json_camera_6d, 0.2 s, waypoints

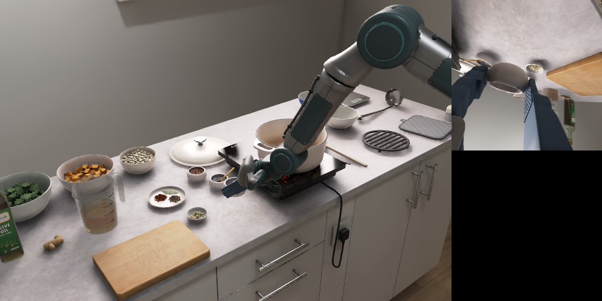R 7 117 1252, -61 41 68, -55 41 -73, 67. Camera 808, -3 -88 -47
{"arm": {"position": [0.007, 0.117, 1.252], "rotation": [0.579, 0.815, 0.022, -0.545, 0.407, -0.733], "gripper": 0.067}}

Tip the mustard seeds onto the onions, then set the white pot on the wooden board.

{"arm": {"position": [0.007, 0.092, 1.242], "rotation": [0.577, 0.817, 0.017, -0.552, 0.406, -0.728], "gripper": 0.058}}
